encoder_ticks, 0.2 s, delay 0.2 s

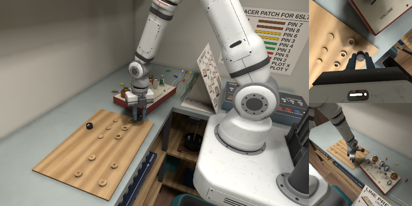R joints 6 31 129 0 20 40, 455 -44 58, 0 0 -100, -73 -68 0, 27. Torso joints 521. Base. Camera 174 556 537, 29 -80 -52, -93 -37 6
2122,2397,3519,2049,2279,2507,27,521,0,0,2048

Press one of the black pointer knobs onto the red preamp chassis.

2258,2349,3489,2056,2356,2446,17,521,0,0,2048
